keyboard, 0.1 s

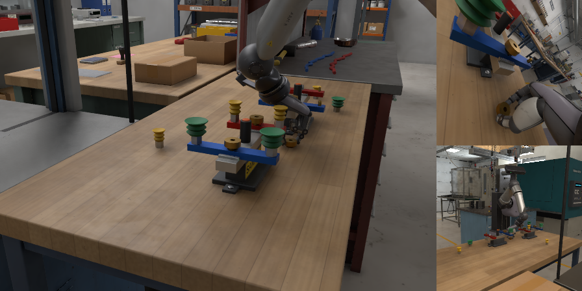R 165 307 820, 0 100 0, 96 0 28, 11, tips 12 23 104, 12 56 105, 5 37 56, -8 34 51. Base. Camera 1204, 1 37 93, 100 -2 0

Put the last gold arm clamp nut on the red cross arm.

> r2 x11 middle 0 0 -1 ring 0 1 0
